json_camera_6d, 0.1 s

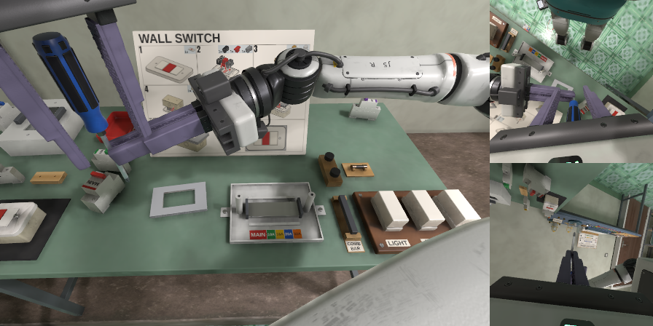R -159 -16 299, -90 42 -14, 42 68 -61, 4. L -147 -27 253, 0 67 74, -71 52 -47, 60. Base. Head -25 48. Camera 457, 0 -67 -74
{"right": {"position": [-0.159, -0.016, 0.299], "rotation": [0.158, 0.603, 0.782, 0.417, 0.678, -0.606], "gripper": 0.004}, "left": {"position": [-0.147, -0.027, 0.253], "rotation": [0.703, 0.529, -0.476, -0.712, 0.524, -0.468], "gripper": 0.060}, "base": [0.000, 0.000, 0.000], "head": [-0.433, 0.838]}

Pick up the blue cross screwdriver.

{"right": {"position": [-0.159, -0.016, 0.299], "rotation": [0.157, 0.603, 0.782, 0.417, 0.677, -0.606], "gripper": 0.000}, "left": {"position": [-0.160, -0.035, 0.265], "rotation": [0.703, 0.530, -0.475, -0.711, 0.524, -0.468], "gripper": 0.060}, "base": [0.000, 0.000, 0.000], "head": [-0.432, 0.839]}
